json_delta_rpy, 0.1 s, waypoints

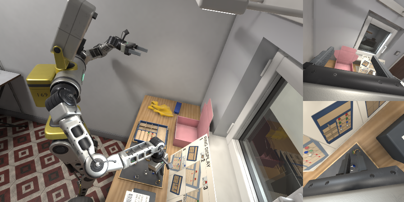R 496 -400 70, 18 -24 -95, -77 -64 1, 19. L 448 148 531, 85 -52 -7, -51 -85 14, 110. Base. Camera 253 -822 903, 24 77 -60, 97 -21 12

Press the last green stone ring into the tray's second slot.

{"right": {"position": {"x": 4.1, "y": -2.5, "z": -12.2}, "rotation": {"roll": -6.6, "pitch": -6.3, "yaw": -18.6}}, "left": {"position": {"x": 0.0, "y": 0.0, "z": -0.8}}, "base": {"forward": 0.1, "left": -0.1, "turn_left": 0.0}}
